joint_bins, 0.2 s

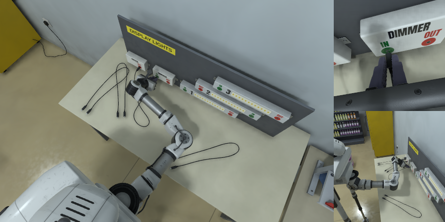R joints 8 82 -81 96 -147 89 77, 820 361 62, 76 8 -64, 11 -99 0, 12. Torso joints 538. Base. Camera 349 -134 1116, 31 26 -91, 63 -77 -1

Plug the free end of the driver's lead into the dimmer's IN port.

127 128 128 123 128 125 126 0 128 128 128 128
